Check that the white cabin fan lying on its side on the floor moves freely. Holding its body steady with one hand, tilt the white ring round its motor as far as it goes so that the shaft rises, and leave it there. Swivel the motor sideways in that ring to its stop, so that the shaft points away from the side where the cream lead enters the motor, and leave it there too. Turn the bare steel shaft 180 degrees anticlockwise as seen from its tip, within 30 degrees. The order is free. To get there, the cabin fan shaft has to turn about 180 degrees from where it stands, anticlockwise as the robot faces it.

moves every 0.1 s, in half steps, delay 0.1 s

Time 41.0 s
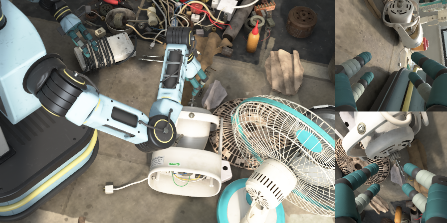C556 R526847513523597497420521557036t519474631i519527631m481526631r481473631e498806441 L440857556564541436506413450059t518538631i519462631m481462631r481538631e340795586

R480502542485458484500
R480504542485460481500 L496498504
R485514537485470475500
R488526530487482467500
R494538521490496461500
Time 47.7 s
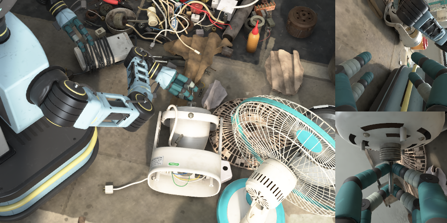C556 R529871521587534464481590539000t519492629i519508630m481503629r481498629e483825471 L437857560564541435506413451059t518538631i519462631m481462631r481538631e334799587

R503494497502486527500
R503494497502486527500i500478488m500486492r500516491
R503494497503486530500
R503494497503486530500
R504494498504486528500
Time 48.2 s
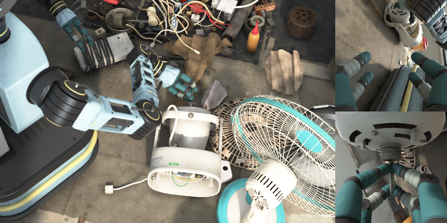C556 R529871521580553472459583539000t519493629i519509631m481504629r481498629e488824463 L437857560564541435506413451059t518538631i519462631m481462631r481538631e334799587

R504494498504486528500
R504494498504486528500
R504494498504486528500i500476487r500515492
R504494498504486528500
R504494498504486528500
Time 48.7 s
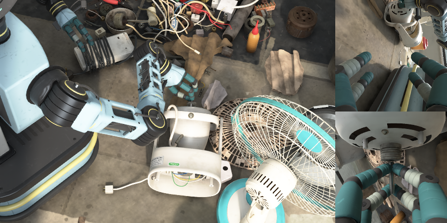C556 R529871521570569480440571536000t519493629i519509631m481504630r481499629e492823457 L437857560564541435506413451059t518538631i519462631m481462631r481538631e334799587

R504494498504486528500
R504494498504486528500
R504494498503486530500
R504494498503486530500i500476486m500484491
R506494497505488530500
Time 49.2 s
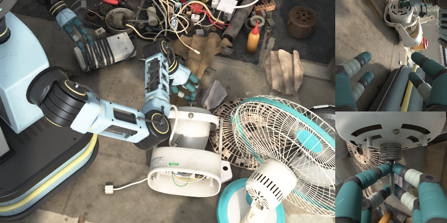C556 R529871521554584488422555530000t519494629i519509631m481504630r481499630e495820452 L437857560564541435506413451059t518538631i519462631m481462631r481538631e334799587

R506494497505488530500
R506494497505488530500
R506494497504486528500
R504494498504486528500t499509496i500475485r500514492
R504494498504486528500
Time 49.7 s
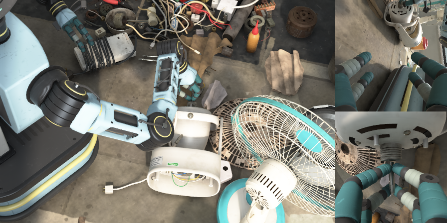C556 R530871521538592493411538525000t519494629i519509631m481505630r481499630e497819450 L437857560564541435506413451059t518538631i519462631m481462631r481538631e334799587

R506494497505486530500
R507494498505486530500
R506496497505488530500
R504496498505488530500
R504496498505488530500
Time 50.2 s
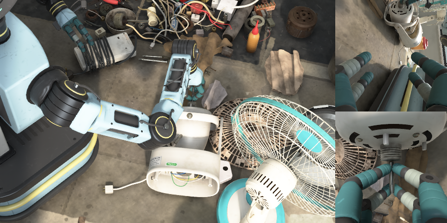C556 R530871521518598498403518517000t519493629i519509631m481504630r481498630e498817449 L437857560564541435506413451059t518538631i519462631m481462631r481538631e334799587

R504496498505486530500
R506496500504486528500
R504496498504486528500
R504496498505488530500i500474484
R504496498505488530500
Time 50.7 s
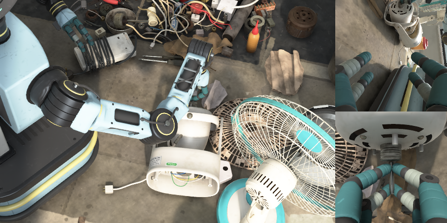C556 R530871521495600500400495507000t519493629i519509631m481504630r481498630e499815453 L437857560564541435506413451059t518538631i519462631m481462631r481538631e334799587

R504496498505488530500
R504496498505486530500
R504498498505486530500
R506498500504488528500
R506498500504488528500
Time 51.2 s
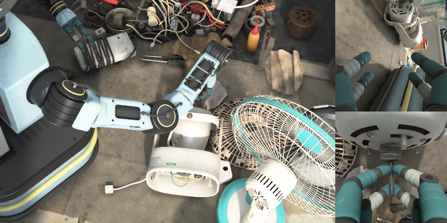C556 R530871521475597501403475499000t519493629i519509631m481504630r481498630e499813458 L437857560564541435506413451059t518538631i519462631m481462631r481538631e334799587

R506498500504488528500
R506498500505488530500m501486492
R503498500505488527500
R500498500505492518500
hold
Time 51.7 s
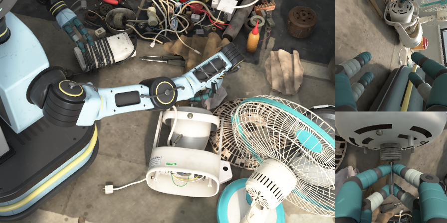C556 R531871521455589500411455490000t519493629i519508631m481504630r481498630e497802476 L437857560564541435506413451059t518538631i519462631m481462631r481538631e334799587

hold
R501498499
hold
hold
R500498500508490497500
R499496499514480494500
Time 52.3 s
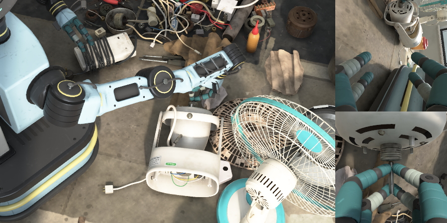C556 R531871521454589499412454488000t519493629i519509631m481504629r481497630e497801477 L437857560564541435506413451059t518538631i519462631m481462631r481538631e334799587

R496494499518472495500
R494494497520468496500t499509497i501474483m501488493r501518490
R496494496521468501500t499508497m500485490r500523486
R497496497520470505500
R500496497516476506500
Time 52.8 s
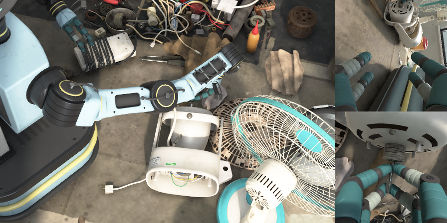C556 R530870521456590501415458468000t519493629i519509630m481501628r481491633e499806470 L437857560564541435506413451059t518538631i519462631m481462631r481538631e334799587

R500496497513480507500
R501498499510486507500
R501498499509490505500t500507497i501474484m500488493r500529483
hold
hold
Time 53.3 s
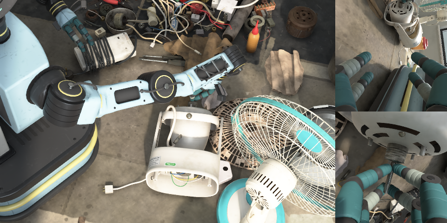C556 R530870521451587501421456457000t519493629i519509630m481499627r481488633e498802475 L437857560564541435506413451059t518538631i519462631m481462631r481538631e334799587

R503498500503496500500
Re496490507
Ri501474485r500530482
hold
hold
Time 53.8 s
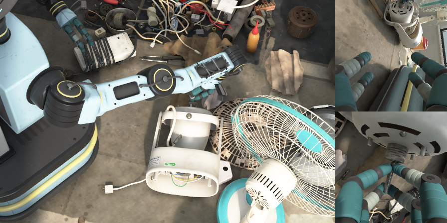C556 R529870521450587501422455456000t519493629i519509630m481499627r481488633e497800478 L437857560564541435506413451059t518538631i519462631m481462631r481538631e334799587

hold
hold
R503498500t500503499i500487494m500494497r500517493
Rt499500500i500501500m500501500r500500501e505506486
Rt500498500i500502500m500502500r500498500e505506486
Rt500496500i500504500m500504500r500496499e504506487
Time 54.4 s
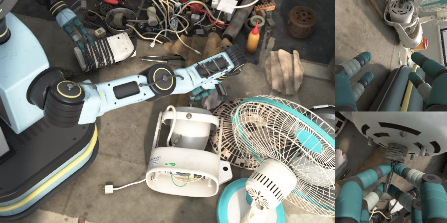C556 R530870521450587501422456456002t519492630i519511630m481500627r481486634e497800478 L437857560564541435506413451059t518538631i519462631m481462631r481538631e334799587

Rt500489500i500510500m500515501r500489497e500502494
R499498499t500487501i500513501m500518503r500490497e498504496
Rt500491501i500509501m500515503r500493497e500502497
Ri500508501m500509502r500499499
Ri500502501m500505501r500502500
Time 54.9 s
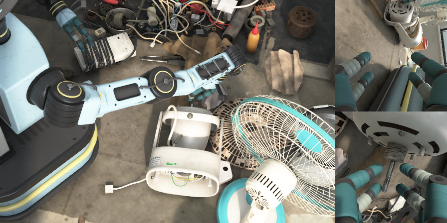C556 R530870521450587502422456455026t519479630i519522631m481517630r481476631e498801476 L437857560564541435506413451059t518538631i519462631m481462631r481538631e334799587

Rr500503500
Ri500498500
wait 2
R500500500497512492500t500501500i500496499m500498500r500503500
R500500500492526485500t500506498i500489497m500491497r500510497
R500500497489536479500t500511497i500482494m500483494r500518494
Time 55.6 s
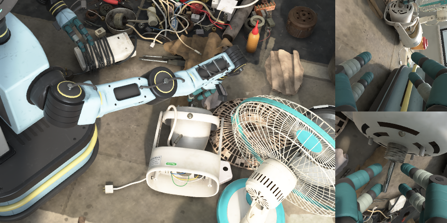C556 R530870521452588502420458457025t519480631i519521631m481519631r481480631e500804470 L437857560564541435506413451059t518538631i519462631m481462631r481538631e334799587

R500500497491540478500t500514495i500478491m500479491r500521491
R499500499491540478500t500496502i500504502m500507503r500495502
R499498499491540478500i500511504r500491503e502524445
R499498499491540478500i500514505m500517506r500489504
R500500500491538475500i500507502m500507502r500495502
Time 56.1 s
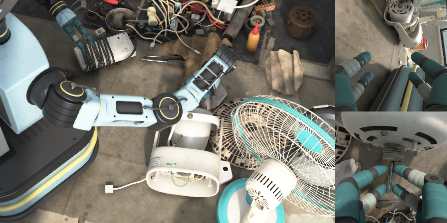C556 R530870521467594505407468482014t519484630i519514630m481513629r481485630e502808458 L437857560564541435506413451059t518538631i519462631m481462631r481538631e334799587

R499500499493532469500i500501500r500499500
R497500500496526463500
R494500500497522459500r500501499
R494500500497520459500
R494502500495520458500
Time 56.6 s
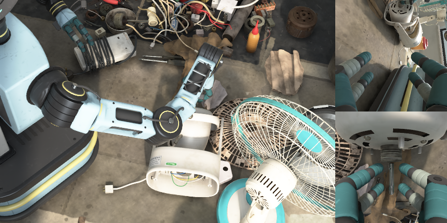C556 R531871521493600506400493506023t519481631i519519631m481520631r481481631e502811448 L437857560564541435506413451059t518538631i519462631m481462631r481538631e334799587

R494500500495520458500
R494500500497518456500
R494500500497518456500
R496502502497518456500
R496502502495520458500
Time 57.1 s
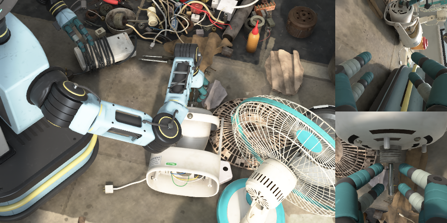C556 R531871520524597502405524519022t519481631i519519631m481520631r481481631e501813445 L437857560564541435506413451059t518538631i519462631m481462631r481538631e334799587

R496502502495520458500
R496502502495520458500
R497502500497518456500
R496502502497518456500
R497500500497518456500
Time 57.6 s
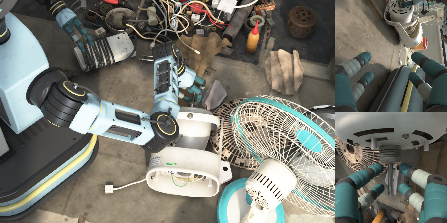C556 R531871520552585494420551531022t519481631i519519631m481520631r481481631e499816449 L437857560564541435506413451059t518538631i519462631m481462631r481538631e334799587

R497502503497520456500
R499502501497520456500
R499502501495520455500
R499502501495520455500
R499502501495520455500
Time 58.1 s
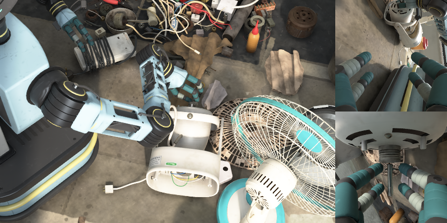C556 R531871521574565483444573538022t519481631i519519631m481520631r481481631e495820457 L437857560564541435506413451059t518538631i519462631m481462631r481538631e334799587

R499502501497518456500
R497500500497518456500
R497500500497518456500
R497502500497518456500
R499502501497518456500
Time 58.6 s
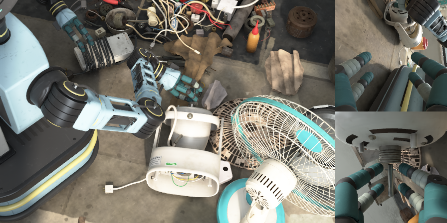C556 R531871520586542471472586542022t519481631i519519631m481520631r481481631e490823464 L437857560564541435506413451059t518538631i519462631m481462631r481538631e334799587

R499502501497516456500
R499502501495516455500
R499502501495514455500
R497502503495514458500
R496500502496512463500e378488600
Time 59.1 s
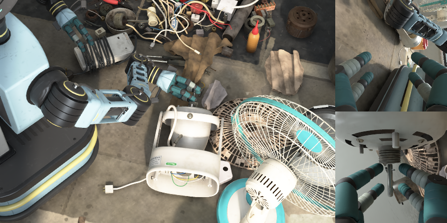C556 R531871520591509459509591540022t519481631i519519631m481520631r481481631e475825481 L437857560564541435506413451059t518538631i519462631m481462631r481538631e334799587

R496498499498508476500e394484582
hold
hold
hold
hold
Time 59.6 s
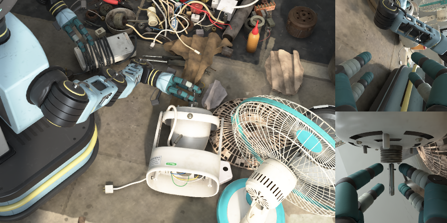C556 R531871520589496455523590538022t519481631i519519631m481520631r481481631e462823491 L437857560564541435506413451059t518538631i519462631m481462631r481538631e334799587

hold
hold
hold
R501498499e492498506
Re490496507
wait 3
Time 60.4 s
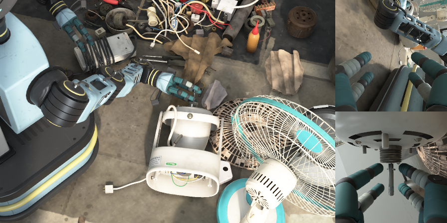C556 R531871520589496455523590538022t519481631i519519631m481520631r481481631e461823492 L437857560564541435506413451059t518538631i519462631m481462631r481538631e334799587

Rt500505500i500495500m500495500r500504500
R500498497e490500505
R500498497501500499500t500505500i500495500m500495500r500504500e488498508
R500496497t500505500i500495500m500494500r500504500
R500496497501502499500t500505500i500495500m500495500r500504500
